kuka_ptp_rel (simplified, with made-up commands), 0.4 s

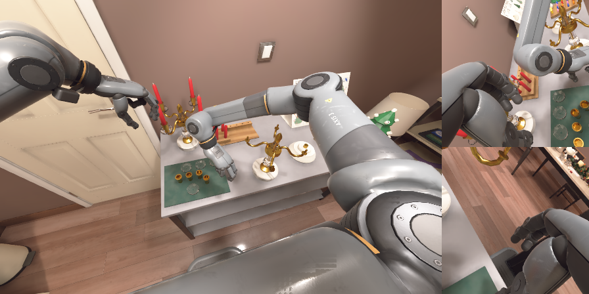R joints 84 43 -101 83 -68 96 23, 429 -120 156, -1 -1 -100, -88 -48 2, 71, tips 17 3 123, 28 90 125, 6 90 124, -13 40 67. L joints 62 75 -38 125 99 -68 4, 509 102 410, 2 -1 -100, -48 88 -1, 39, tips 17 -19 124, 26 -75 125, 6 -75 125, -13 -40 67. Torso joints 716. Base. Head -16 50. Camera 124 -21 686, 62 -18 -77, -27 -96 0

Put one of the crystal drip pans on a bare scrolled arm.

R: PTP_REL {A1 -0.24, A2 -20.48, A3 -0.75, A4 -13.94, A5 -4.45, A6 1.21, A7 -7.06}
L: PTP_REL {A1 -0.05, A2 0.10, A3 0.04, A4 0.06, A5 0.05, A6 0.05, A7 -0.02}
L: GRIP(39.5)
